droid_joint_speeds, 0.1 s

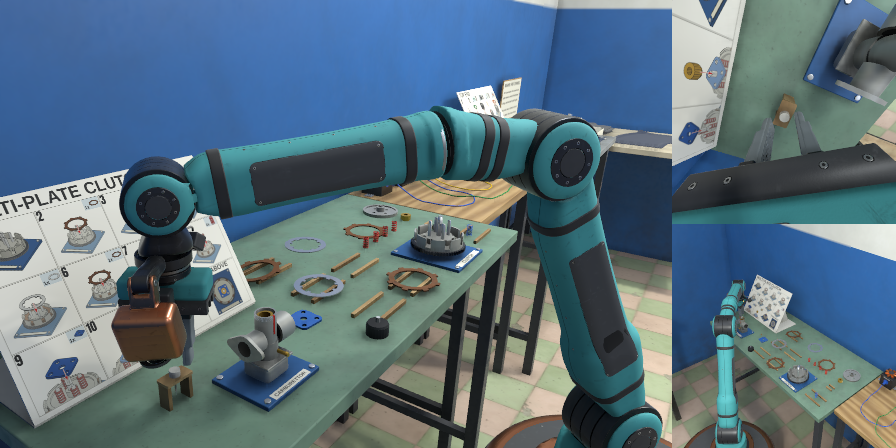R joints -32 20 77 0 82 -74, 742 423 76, 0 0 -100, -96 -28 0, 30. Camera 379 972 494, 23 -91 -34, -97 -26 2

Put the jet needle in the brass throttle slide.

[0.00, 0.00, 0.05, 0.00, -0.06, 0.00, 0.73]
